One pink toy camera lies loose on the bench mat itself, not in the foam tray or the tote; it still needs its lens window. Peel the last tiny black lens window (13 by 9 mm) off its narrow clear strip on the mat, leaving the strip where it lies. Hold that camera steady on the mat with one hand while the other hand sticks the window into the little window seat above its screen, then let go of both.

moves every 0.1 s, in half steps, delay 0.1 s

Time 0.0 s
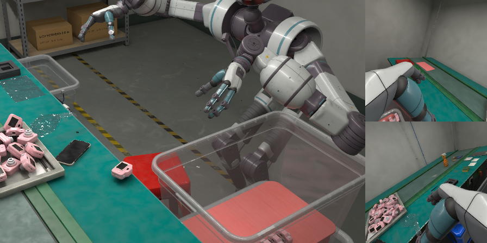C532 R422711750486563424404510525119t521486652i530630654m506630655e494718885 L531699600427565479481510598119t521513652i530370654m506370654e657721594

hold
Li499500500m500502500
Li497500500m500524498
Li494500500m500554482
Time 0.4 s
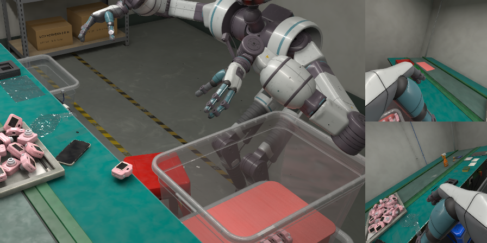C532 R422711750486563424404510525119t521486652i530630654m506630655e494718885 L531699600427565479481510598119t521514652i529370654m506372654e657721594

Li493500499m502566454
Lm503548449
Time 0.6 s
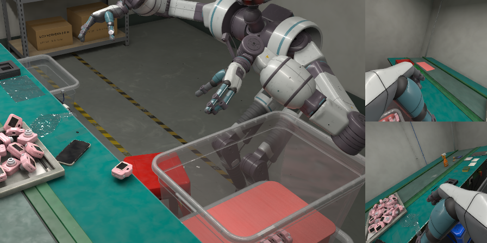C532 R422711750486563424404510525119t521486652i530630654m506630655e494718885 L531699600427565479481510598102t521514652i525371653m505412644e657721594

Lm502521463
hold
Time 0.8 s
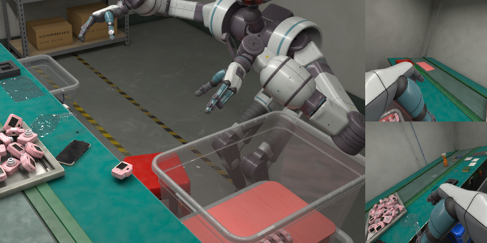C532 R422711750486563424404510525119t521486652i530630654m506630655e494718885 L531699600427565479481510598085t521514652i522374654m508443606e657721594

Lm500502492
Lm500500494
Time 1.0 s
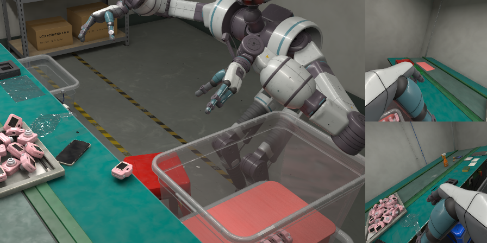C532 R422711750486563424404510525119t521486652i530630654m506630655e494718885 L531699600427565479481510598083t521514652i522375654m508446598e657721594

Ri499500500m500498500
Ri497500500m500476498
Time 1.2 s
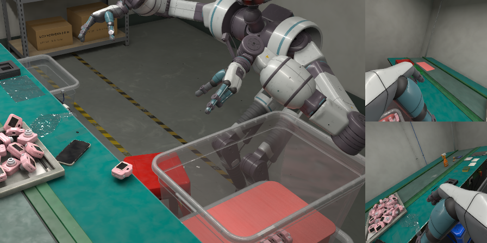C532 R422711750486563424404510525119t521486652i530630654m506630655e494718885 L531699600427565479481510598083t521514652i522375654m508446595e657721594

Ri494500500m501446482
Ri493500499m502434454
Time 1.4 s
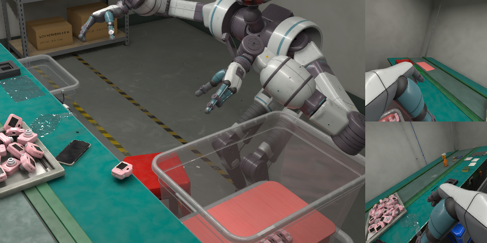C532 R422711750486563424404510525115t521486652i528629654m506615654e494718885 L531699600427565479481510598083t521514652i522375654m508445593e657721594

Rm502452449
Rm502479463
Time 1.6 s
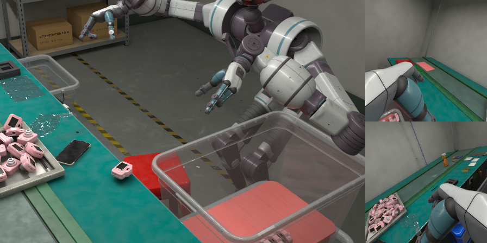C532 R422711750486563424404510525090t521486652i523627654m507565623e494718885 L531699600427565479481510598083t521514652i522375654m508445593e657721594

hold
Rm501498492
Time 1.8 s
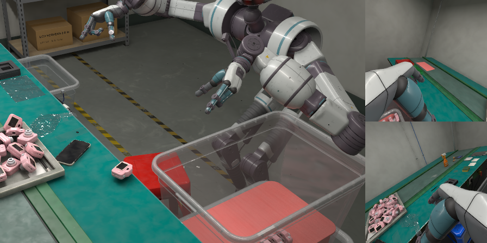C532 R422711750486563424404510525084t521486652i522626654m508555600e494718885 L531699600427565479481510598083t521514652i522375654m508445593e657721594

Ri499499500m500500494 Li499501500
R502502499t500503501i499496500 L486504509499502496500t500497501i499504500
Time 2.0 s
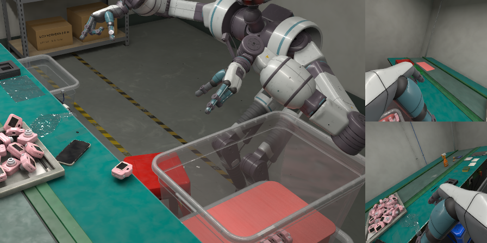C532 R422711750486563424404510525083t521486652i522625654m509554596e494718885 L531699600427565479481510598083t521514652i522375654m508445593e657721594

R500504497t500507501i500493500 L465510523497504490500t500493501i500507500
R501508494498502501500t500510501i500493499 L436520539493506482500t500490501i500507499
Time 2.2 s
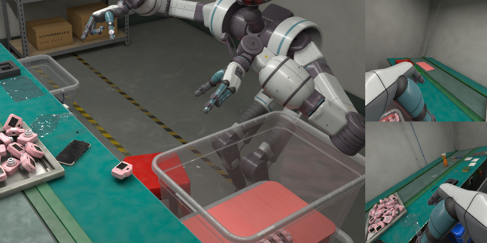C532 R423711750486563424404510526079t521488652i521619656m508555593e494718885 L530700601428566479482511598079t521512652i521381656m508445593e655721594

R499512493t500511501i500493499 L414528552491508479500t500489501i500507499e363522493
R501514492498502504500t500510500i500493499 L404530560490510475500t500490500i500507499e354514498
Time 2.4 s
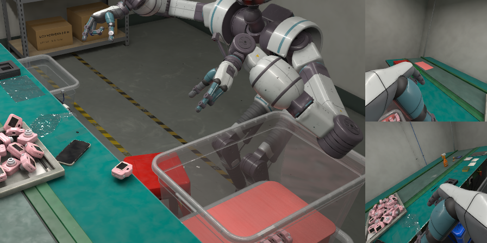C532 R423712750485563423404510526069t522495653i522614655m508555593e494718885 L523702605432570479485515598069t522505653i522385655m508445593e645724593

R501512492t500510500i500492500 L405528561490510475500t500490500i500508500e359500504
R504510492t500511500i500495500 L410528560490510475500t500489500i500510496e382462500
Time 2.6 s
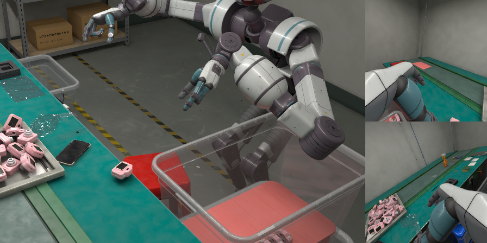C532 R423713749484562423404509527061t522501654i521610655m508555593e493718885 L513705611438575479490519598061t522499654i521390655m508445593e630726592

R502510493498500501500t500510500i500495500 L412528556491510476500t500491498i501511490e405424497
R502510493498502504500t500501500 L413526555491510476500t500490493i502510486e412412499
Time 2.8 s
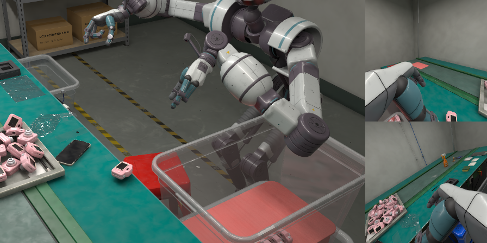C532 R423714748484562423404508527052t522508653i521607655m508555593e493718885 L504709617444580478495523597050t522492653i522397652m508445593e617723592

R504512492t500498500i500499500 L410530557494512477500t502490486i503509485e405434510
R502512490498502504500t500501500i500499500 L407538557495514478500t502490482i502508490e404450518
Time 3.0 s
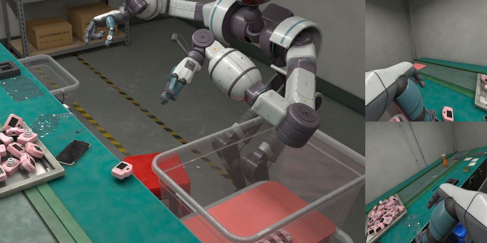C532 R423715747482561423404507528049t522510653i522604655m508555593e493718885 L496712622450584477500526596040t522485649i523405642m508445593e608714592

R502512490t500501500i500498500 L406544553498516481500t502493486i502509495e414456521
R502512490t500506500i500494500m500500498 L408546552500518484500t500492493i501510499e422474525
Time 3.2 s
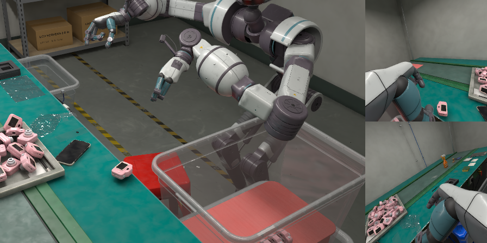C532 R423716746482561423404506528051t522509654i522605655m508555593e493717885 L489715627454586478505527596032t524480640i525409636m508445593e598709594

R504510492497500503500t500501500i500499500m500499500 L411548549504518486500t500491498i501511500e427500528
R501510492498502504500t500501500i500499500 L410552547506520488500t500490500i501510500e434516530
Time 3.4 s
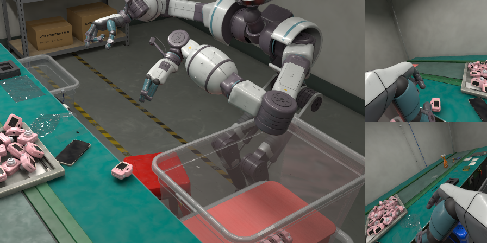C532 R424718745481561423404506528047t522511654i522602655m508555592e493717885 L479719632459589480512528595025t524476633i525415635m508445593e589706596

R502516490t499500500i500503500m500500501 L410556545507520489500i500505500e440522531
R501512492500502503500i500502500 L410556545507520492500t500494500i500503500e441520532
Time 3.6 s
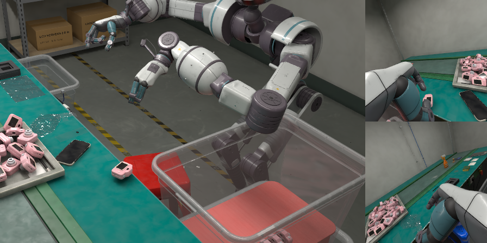C532 R424719744479560423404505529045t522512654i522601655m508554593e493717885 L468726638463592485522525594013t524468633i526423635m508446593e582707599

R504512492497502503500t500501500 L411558546507520492500t500493500e442522534
R504510492 L410556547507522492500t500503499i500502499e442522537
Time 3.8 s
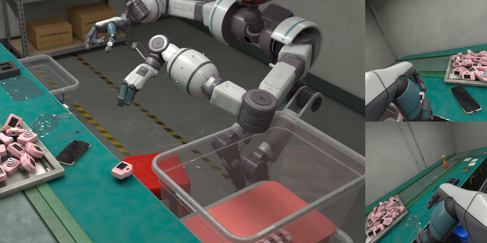C532 R424720743479560423405504530046t521512654i522603655m508554593e493716885 L459732642466593489529522593009t524464633i526424635m508446593e575708603

R502510490498500504500 L408554546507522489500t500503500i500501500e442520539
R502512490500500503500 L410556545507520489500t500499500e442522542
